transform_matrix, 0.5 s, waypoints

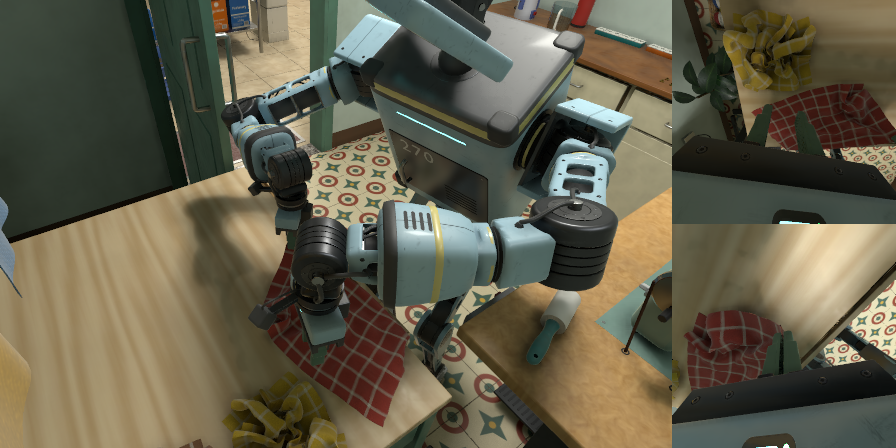R 411 -152 252, 0 0 -100, -80 -60 0, 2. L 613 131 367, 4 -2 -100, -43 -90 0, 33. Base. Camera 875 403 974, -54 -50 -68, -70 71 4
right matrix: 0.601 -0.799 0.001 0.411 -0.799 -0.601 0.005 -0.152 -0.003 -0.003 -1.000 0.252; gripper: 0.002
left matrix: 0.901 -0.433 0.036 0.613 -0.432 -0.901 -0.022 0.131 0.042 0.004 -0.999 0.367; gripper: 0.033
base: 0.000 0.000 0.000

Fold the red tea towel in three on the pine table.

right matrix: 0.657 -0.754 0.002 0.416 -0.754 -0.657 0.005 -0.172 -0.003 -0.005 -1.000 0.300; gripper: 0.000
left matrix: 0.770 -0.635 0.058 0.616 -0.633 -0.773 -0.046 0.074 0.074 -0.001 -0.997 0.331
